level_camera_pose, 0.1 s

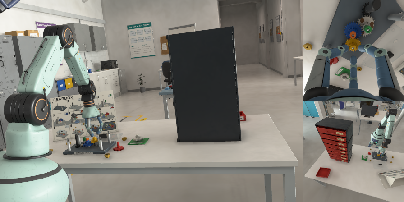R -365 383 1497, 1 100 -1, 17 1 99, 29, tips 0 -23 146, 19 11 147, -19 11 146. Base. Camera 472, -2 16 99, 99 12 0
R409596624501600499517501599029t500500500i500500500m500500500 B500500500

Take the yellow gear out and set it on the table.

Ri501500500
